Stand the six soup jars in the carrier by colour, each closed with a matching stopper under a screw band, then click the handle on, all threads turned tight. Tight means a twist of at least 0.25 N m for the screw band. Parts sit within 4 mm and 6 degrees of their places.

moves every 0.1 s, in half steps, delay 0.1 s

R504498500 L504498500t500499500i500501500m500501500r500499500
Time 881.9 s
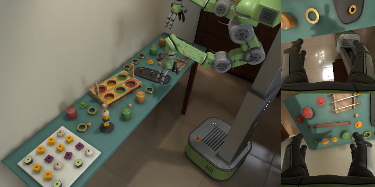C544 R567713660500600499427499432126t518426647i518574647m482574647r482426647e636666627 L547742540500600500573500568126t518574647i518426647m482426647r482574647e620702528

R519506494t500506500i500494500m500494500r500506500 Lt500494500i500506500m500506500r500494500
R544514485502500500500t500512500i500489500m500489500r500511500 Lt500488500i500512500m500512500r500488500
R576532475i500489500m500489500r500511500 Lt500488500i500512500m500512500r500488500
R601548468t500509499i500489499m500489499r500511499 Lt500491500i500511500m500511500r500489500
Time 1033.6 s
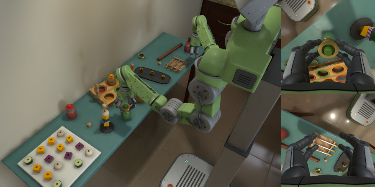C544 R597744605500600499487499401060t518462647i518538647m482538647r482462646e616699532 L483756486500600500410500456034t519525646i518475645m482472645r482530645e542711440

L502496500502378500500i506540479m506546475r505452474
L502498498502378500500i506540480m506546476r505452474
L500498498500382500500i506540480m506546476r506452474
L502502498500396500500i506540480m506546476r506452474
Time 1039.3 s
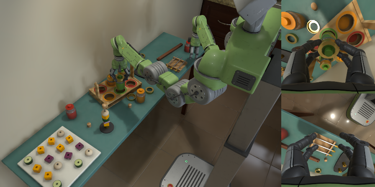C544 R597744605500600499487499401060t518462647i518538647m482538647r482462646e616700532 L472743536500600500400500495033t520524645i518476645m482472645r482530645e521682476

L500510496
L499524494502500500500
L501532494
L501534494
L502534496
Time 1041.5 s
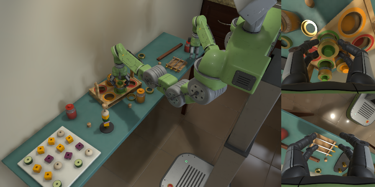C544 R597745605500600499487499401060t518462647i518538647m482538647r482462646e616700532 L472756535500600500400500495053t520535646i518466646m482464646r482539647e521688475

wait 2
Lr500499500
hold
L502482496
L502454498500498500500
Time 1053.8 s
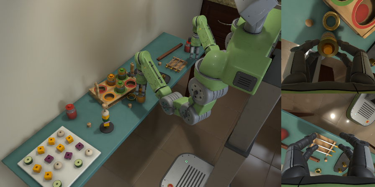C544 R597745605500600499487499401060t518462647i518538647m482538647r482462646e615700532 L506757521500600500518500598042t519529645i518471646m482474645r482526645e544717458

L502486498500470500500i502548475m502543478r502457478
L502488500500438502500i502548475m502543478r502457478
L502492498500410502500i502548475m502543478r502457479
L504496498502396500500i502548475m502543478r502457479
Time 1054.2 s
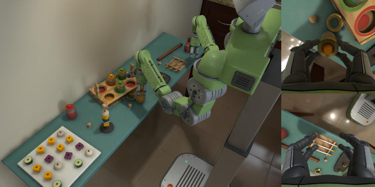C544 R597745605500600499487499401060t518462647i518538647m482538647r482462646e615700532 L505756521499600500489500599042t519528645i518471646m482474645r482526645e544715458

L502496498502390500500i502548475m502543478r502457478
L500498498500388500500i502548475m502543478r502457478
L500498498500388500500i502548475m502543478r502457478
L500496496502388500500i502548475m502543478r502457478
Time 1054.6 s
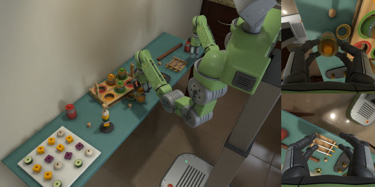C544 R597745605500600499487499401060t518462647i518538647m482538647r482462646e616700532 L506756521499600500422500563042t519529645i518471646m482474645r482526645e545712457

L502496496502388500500i502548475m502543478r502457478
L500496496500388500500i502548475m502543478r502457478
L502498498500388500500i502548475m502543478r502457478e498488502
L502496498502388500500i502548475m502543478r502457478
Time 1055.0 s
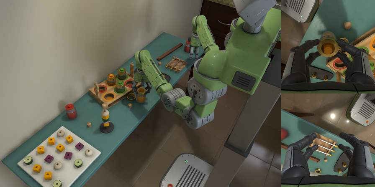C544 R597745605500600499487499401060t518462647i518538647m482538647r482462646e616700532 L506756521499600500401499489042t519529645i518471646m482474645r482526645e545708456

L500498498502388500500i502548475m502543478r502457478
L500498496500386500500i502548475m502543478r502457478
L500496498500386500500i502548475m502543478r502457478
L502496498502390500500i502548475m502543478r502457478
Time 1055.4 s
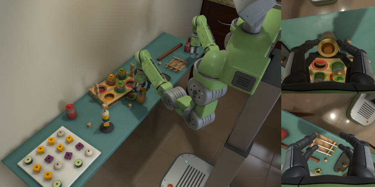C544 R597745605500600499487499401060t518462647i518538647m482538647r482462646e616700532 L506756521499600500439499421042t519528645i518471646m482474645r482526645e546705456

L502500498502402500500i502548475m502543478r502457478
L502506496500418500500i502548475m502543478r502457478
L502514496500452500500i502548475m502543478r502457478
L501522494502482500500i502548475m502543478r502457478
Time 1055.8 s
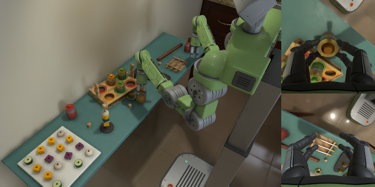C544 R597745605500600499487499401060t518462647i518538647m482538647r482462646e616700532 L506757521499600500499500400042t519528645i518471646m482474645r482526645e546702455

L503530494i502548475m502543478r502457478
L505542491i502548475m502543478r502457478
L505544491t499467486m500544476r500456476
hold
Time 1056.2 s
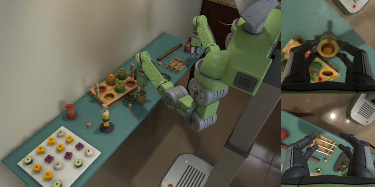C544 R598744604500600500487500401060t518462647i518538647m482538647r482462646e615700532 L505758521498600502503502400042t519528645i518471646m482473645r482526645e546702455

hold
hold
L505542491496532498500
L507542491496566498500
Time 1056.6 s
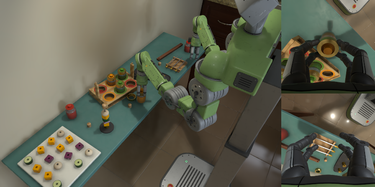C544 R597744604500600499487499401060t518462647i518538647m482538647r482462646e615700532 L505758521499600502501502400042t519528645i518471645m482474645r482526645e546703455

L507542491496594498500
L507542491496608498500
L507542491496616500500
L507542489494618501500
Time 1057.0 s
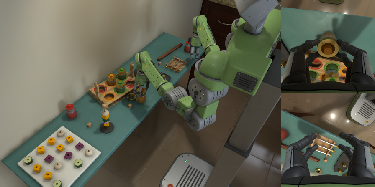C544 R597744604500600499487499401060t518462647i518538647m482538647r482462646e615700532 L505758522499600502440501420042t519528645i518471645m482474645r482526645e545705455

L505542489494616501500
L505542489496618498500
L505542487496618498500
L505542487496618500500
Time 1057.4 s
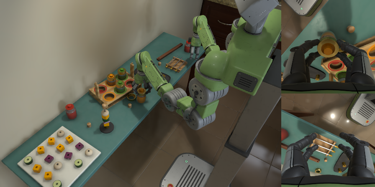C544 R598744604500600499487499401060t518462647i518538647m482538647r482462646e615700532 L506758522499600502401499488042t519528645i518471645m482474645r482526645e545707456

L503544488496618500500
L503544488496618500500
L501542488496618500500
L501542488496616498500
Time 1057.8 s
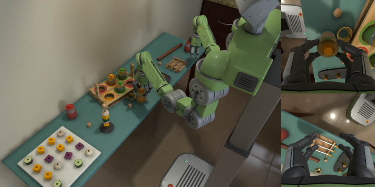C544 R598744604500600499487499401060t518462647i518538647m482538647r482462646e615700532 L506758522499600502423498564042t519528645i518471645m482474644r482526645e545710456

L499542488496616498500
L499542488496616498500
L501542490496606498500
L503542492496588498500i500547476m500542478r500457477
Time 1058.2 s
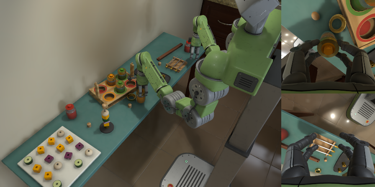C544 R598744604500600499487499401060t518462647i518538647m482538647r482462646e615700532 L506758521498600501491499600042t520528645i518471645m482475644r482525644e545713457

L503542492498556496500
L505542491498526496500
hold
hold
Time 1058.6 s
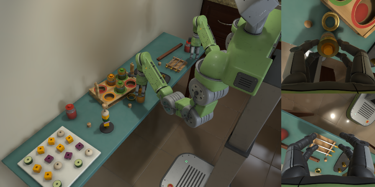C544 R598744604500600499487499401060t518462647i518538647m482538647r482462646e615700532 L506758521498600502521499598042t520528645i518471645m482475644r482525644e545714457

L509510475497498494500e506518483
L511476458497488494500e507506477
L494444450498476498500
L471418455500466500500
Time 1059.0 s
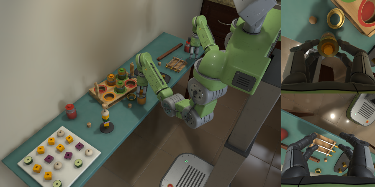C544 R597745605500600499487499401060t518462647i518538647m482538647r482462646e615700532 L507756517500600500514500599042t520529645i518471645m482475644r482525645e546716454

L441424463500456500500
L411438478500452500500
L381456496500448500500
L364472510500448500500e410446543
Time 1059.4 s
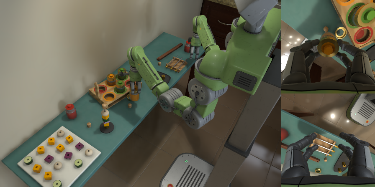C544 R597744604500600499487499401060t518462647i518538647m482538647r482462646e616700532 L493742511499600500483500599042t520529645i518471645m482475644r482525645e541706454

L359482521500448500500e409442547
L364490526500452502500
L382496528502460502500
L407500527502468504500
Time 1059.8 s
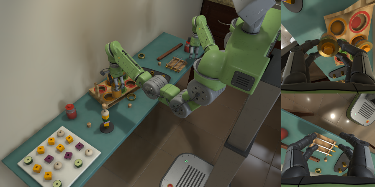C544 R597745605500600499487499401060t518462647i518538647m482538647r482462646e616700532 L465740516501600499449501586042t520529645i518471645m482475644r482525645e522694463

L448508516502482504500
L483512506
L500510500
L504504500
